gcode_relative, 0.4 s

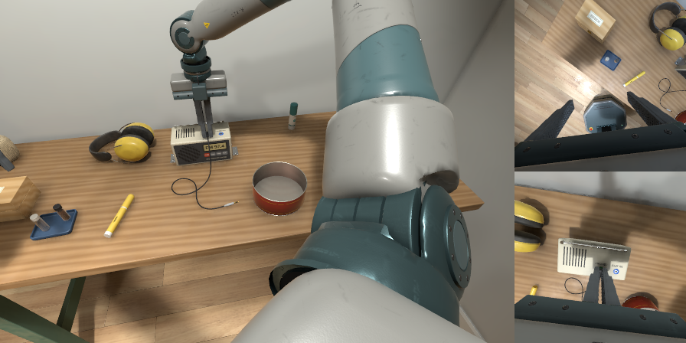R 555 -485 102, 0 0 -100, -72 -70 0, 6. L 603 -24 259, 0 0 -100, 0 -100 0, 128. Camera 103 -71 536, 40 -59 -70, -83 -56 0

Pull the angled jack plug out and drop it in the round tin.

T1 G91 G1 X-0.5 Y0.2 Z29.6 A0.0 B0.0 C0.0 S0.1
T2 G91 G1 X-0.7 Y-0.1 Z0.4
